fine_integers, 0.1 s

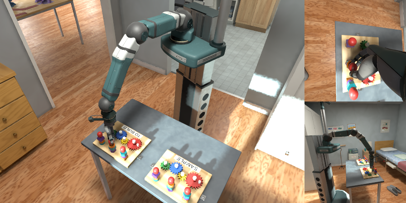R 643 148 100, 25 55 -80, -32 -73 -60, 22, tips 9 28 124, 23 65 126, 3 64 125. Base. Camera 852 863 1020, -42 -61 -67, -82 57 -2
64291,14806,10028,-24487,5136,-1787,2191,873,2757,12366,2259,6529,12551,306,6367,12496,0,0,0

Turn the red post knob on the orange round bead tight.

64134,14810,10114,-24058,7207,-2360,528,2778,6067,11063,1984,4226,11651,393,5460,12161,-17,0,2
